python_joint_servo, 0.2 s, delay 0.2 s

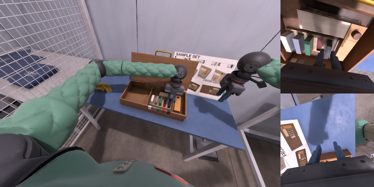R joints 75 74 -71 131 89 -96 153, 566 -364 179, 0 0 -100, -99 11 0, 40. L joints 76 19 -87 109 94 -94 83, 573 -113 65, -29 3 -96, -12 -99 0, 22. Torso joints 681. Base. Head 12 48. Camera 140 11 589, 65 14 -74, 20 -98 -1
right.servo_j([1.304, 1.291, -1.244, 2.287, 1.552, -1.672, 2.668])
right.gripper.move(0.040)
left.servo_j([1.330, 0.330, -1.525, 1.894, 1.632, -1.643, 1.450])
left.gripper.move(0.022)
torso.move(0.681)
base.move(0.000, 0.000, 0.000)
head.move(0.202, 0.830)

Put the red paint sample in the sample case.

right.servo_j([1.304, 1.290, -1.244, 2.287, 1.552, -1.673, 2.669])
left.servo_j([1.363, 0.369, -1.482, 1.930, 1.683, -1.675, 1.478])
left.gripper.move(0.062)
